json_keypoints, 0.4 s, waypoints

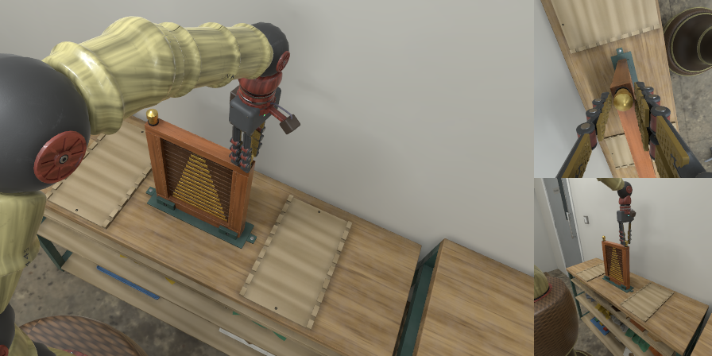R 582 -88 369, 0 0 -100, -98 21 0, 32. Base. Camera 72 -278 1103, 54 15 -83, 42 -90 12
{"arm": {"points": [582.3, -88.5, 489.4, 607.7, -93.6, 369.3, 556.9, -82.7, 369.4]}, "base": [0.0, 0.0, 0.000]}

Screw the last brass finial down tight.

{"arm": {"points": [583.7, -88.0, 488.9, 598.7, -81.1, 368.9, 567.5, -94.9, 369.0]}, "base": [0.0, -0.1, 0.000]}
